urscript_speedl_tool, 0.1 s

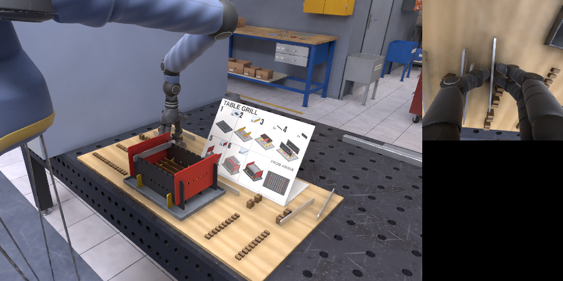R -170 679 1359, -4 100 -4, -54 -6 -84, 11, tips 0 -18 176, 15 16 178, -15 16 178. Base. Camera 725, 1 44 90, 100 -2 0

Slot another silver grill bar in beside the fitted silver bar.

speedl(in_tool([0.000, -0.001, 0.010, 0.00, 0.00, 0.00]), a=5)
rq_move(250)
set_thumb([0.000, 0.000, 0.000])
set_index([0.000, 0.000, 0.000])
set_middle([0.000, 0.000, 0.000])
set_base([0.000, 0.000, 0.00])
